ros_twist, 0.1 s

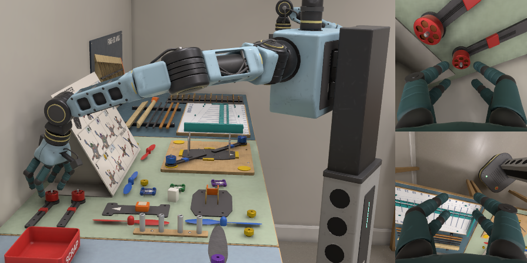R 326 -422 255, 0 0 -100, -70 71 0, 42, tips 19 -29 131, 19 29 131, -19 29 131, -19 -29 131. L 477 620 43, 34 -1 -94, 2 100 0, 40, tips 19 28 131, 19 -28 131, -19 -28 131, -19 28 131. Base. Camera -494 1422 509, 53 -81 -26, -84 -55 2

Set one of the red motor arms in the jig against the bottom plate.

right_twist: {linear: {x: 0.000, y: 0.000, z: 0.000}, angular: {x: 0.00, y: 0.00, z: 0.00}}
right_gripper: {position: 0.042}
right_thumb: {thumb_x: 0.000, thumb_y: 0.000, thumb_z: 0.000}
right_index: {index_x: 0.000, index_y: 0.000, index_z: 0.000}
right_middle: {middle_x: 0.000, middle_y: 0.000, middle_z: 0.000}
right_ring: {ring_x: 0.000, ring_y: 0.000, ring_z: 0.000}
left_twist: {linear: {x: 0.001, y: -0.002, z: -0.020}, angular: {x: 0.00, y: 0.00, z: 0.00}}
left_gripper: {position: 0.040}
left_thumb: {thumb_x: 0.000, thumb_y: 0.000, thumb_z: 0.000}
left_index: {index_x: 0.000, index_y: 0.000, index_z: 0.000}
left_middle: {middle_x: 0.000, middle_y: 0.000, middle_z: 0.000}
left_ring: {ring_x: 0.000, ring_y: 0.000, ring_z: 0.000}
cmd_vel: {linear: {x: 0.000, y: 0.000}, angular: {z: 0.00}}
